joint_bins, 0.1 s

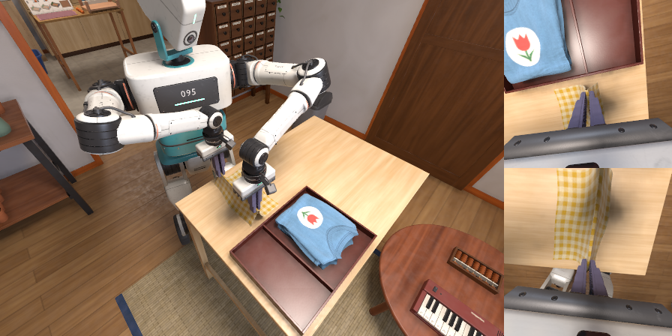R joints 104 2 -104 119 -83 69 99, 251 45 838, -2 4 -100, 25 -97 -4, 7. L joints 108 23 -117 97 -75 71 82, 455 100 838, -1 4 -100, 25 -97 -4, 8. Torso joints 293. Base. Camera 866 -103 1504, -63 29 -72, 41 91 1

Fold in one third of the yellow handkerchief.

128 127 130 127 130 128 128 13 130 131 128 130 129 130 127 15 128 128 128 128
